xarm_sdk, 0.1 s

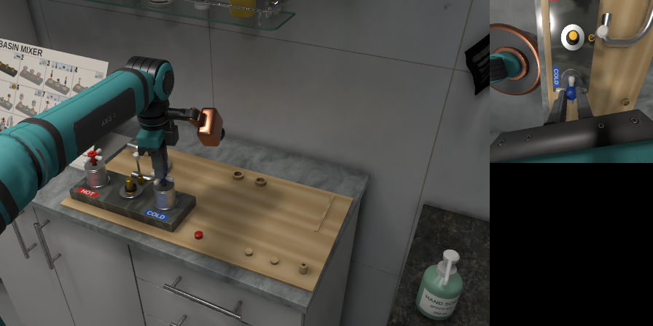R 529 -62 139, 0 0 -100, 100 2 0, 18. Base. Camera -285 -425 779, 80 17 -58, 20 -98 -1
arm.set_servo_cartesian([528.8, -62.2, 139.0, -180.0, 0.0, 91.4])
arm.set_gripper_position(139)
base.move(0.0, 0.0, 0.0)

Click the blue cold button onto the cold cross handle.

arm.set_servo_cartesian([528.9, -62.7, 141.0, -179.9, 0.0, 91.4])
arm.set_gripper_position(231)
base.move(0.0, 0.1, 0.0)
